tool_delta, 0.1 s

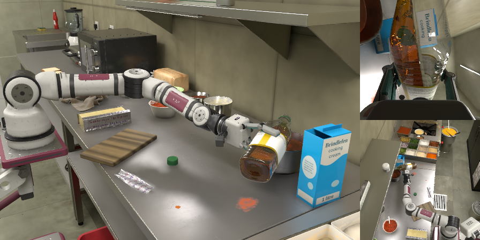R 244 403 861, 67 4 -74, -10 -98 -15, 70. Camera 545, 0 36 93, 100 1 0

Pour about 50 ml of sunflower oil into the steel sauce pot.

R500488501505500517494
